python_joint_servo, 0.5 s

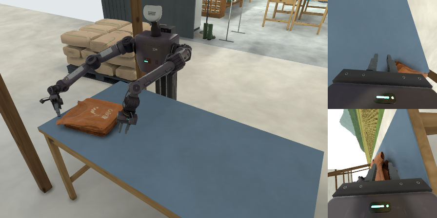R joints 62 47 -96 23 14 70 -8, 674 -444 63, 60 73 -33, -21 -26 -94, 34. L joints 103 14 -125 57 -47 30 0, 685 92 100, 20 -28 -94, 55 -77 34, 25. Torso joints 680. Base. Camera 1504 756 962, -74 -36 -57, -43 90 -1
right.servo_j([1.086, 0.824, -1.668, 0.403, 0.251, 1.229, -0.139])
right.gripper.move(0.034)
left.servo_j([1.804, 0.252, -2.186, 0.991, -0.815, 0.520, 0.000])
left.gripper.move(0.025)
torso.move(0.680)
base.move(0.000, 0.000, 0.000)

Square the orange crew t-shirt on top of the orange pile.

right.servo_j([1.107, 0.610, -1.646, 0.089, 0.026, 1.318, -0.315])
left.servo_j([1.801, 0.253, -2.186, 0.992, -0.813, 0.518, 0.001])
torso.move(0.681)
